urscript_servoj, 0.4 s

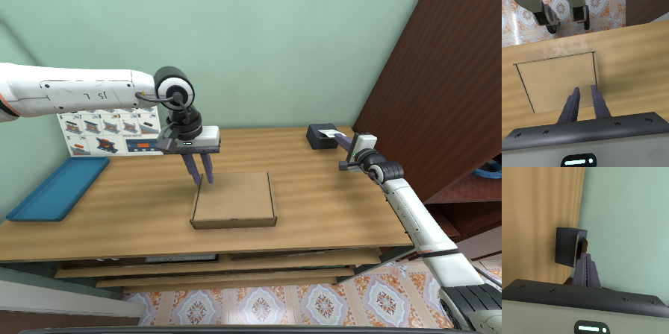R joints 20 32 -12 85 -153 24 -83, 706 -355 114, 97 7 -24, 24 2 97, 0. L joints 105 34 -106 100 -79 81 -114, 460 139 147, 0 0 -100, -4 100 0, 28. Torso joints 402. Base. Head 0 47. Camera 149 0 531, 68 0 -73, 0 -100 0
servoj([0.3516, 0.5593, -0.2067, 1.4844, -2.6658, 0.4171, -1.4467]) # right
rq_move(254) # right
servoj([1.8279, 0.5879, -1.8429, 1.7443, -1.3797, 1.4089, -1.9873]) # left
rq_move(200) # left
set_torso([0.402])
set_base([0.000, 0.000, 0.0000])
set_head([0.0014, 0.8212])

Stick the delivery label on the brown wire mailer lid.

servoj([0.3492, 0.8522, -0.4074, 1.6692, -2.2026, 0.3619, -1.6129]) # right
rq_move(255) # right
servoj([1.8265, 0.5875, -1.8438, 1.7436, -1.3810, 1.4076, -1.9875]) # left
set_base([0.000, 0.000, 0.0001])
set_head([0.0018, 0.8193])
